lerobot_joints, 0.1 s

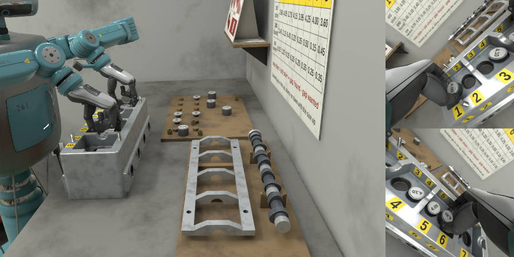R joints 115 54 -93 117 69 -69 54, 549 -195 105, 1 0 -100, 97 24 1, 17, tips 15 25 124, 15 70 125, 6 45 63. L joints 116 17 -92 114 67 -98 108, 494 31 106, 1 -1 -100, -97 -23 -1, 18, tips 15 -25 124, 15 -69 125, 7 -45 63. Torso joints 205. Base. Camera 981 -894 430, -26 89 -38, 97 26 -4
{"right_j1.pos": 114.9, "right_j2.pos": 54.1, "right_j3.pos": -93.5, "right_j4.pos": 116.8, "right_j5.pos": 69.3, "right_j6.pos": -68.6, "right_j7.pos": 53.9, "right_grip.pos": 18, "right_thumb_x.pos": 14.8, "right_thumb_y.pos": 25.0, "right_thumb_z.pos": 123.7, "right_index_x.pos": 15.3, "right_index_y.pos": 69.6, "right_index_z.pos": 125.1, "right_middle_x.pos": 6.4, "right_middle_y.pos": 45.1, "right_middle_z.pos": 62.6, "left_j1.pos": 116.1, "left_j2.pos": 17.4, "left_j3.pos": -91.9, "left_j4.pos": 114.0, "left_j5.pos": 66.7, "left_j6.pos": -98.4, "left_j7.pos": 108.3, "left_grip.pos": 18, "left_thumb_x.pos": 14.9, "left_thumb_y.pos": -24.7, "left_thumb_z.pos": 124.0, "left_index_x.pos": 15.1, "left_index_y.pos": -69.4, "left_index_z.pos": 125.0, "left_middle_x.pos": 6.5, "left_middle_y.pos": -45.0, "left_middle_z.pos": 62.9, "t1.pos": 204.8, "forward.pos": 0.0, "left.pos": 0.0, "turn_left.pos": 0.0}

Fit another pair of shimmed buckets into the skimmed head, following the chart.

{"right_j1.pos": 114.3, "right_j2.pos": 54.2, "right_j3.pos": -93.7, "right_j4.pos": 117.0, "right_j5.pos": 68.5, "right_j6.pos": -68.2, "right_j7.pos": 54.2, "right_grip.pos": 3, "right_thumb_x.pos": 14.8, "right_thumb_y.pos": 33.0, "right_thumb_z.pos": 121.7, "right_index_x.pos": 16.3, "right_index_y.pos": 60.6, "right_index_z.pos": 123.0, "right_middle_x.pos": 6.4, "right_middle_y.pos": 45.2, "right_middle_z.pos": 62.5, "left_j1.pos": 115.6, "left_j2.pos": 17.4, "left_j3.pos": -92.4, "left_j4.pos": 114.2, "left_j5.pos": 66.1, "left_j6.pos": -98.2, "left_j7.pos": 108.6, "left_grip.pos": 2, "left_thumb_x.pos": 15.9, "left_thumb_y.pos": -32.7, "left_thumb_z.pos": 122.0, "left_index_x.pos": 16.1, "left_index_y.pos": -61.4, "left_index_z.pos": 123.0, "left_middle_x.pos": 6.5, "left_middle_y.pos": -45.0, "left_middle_z.pos": 62.8, "t1.pos": 204.8, "forward.pos": 0.1, "left.pos": 0.0, "turn_left.pos": 0.0}
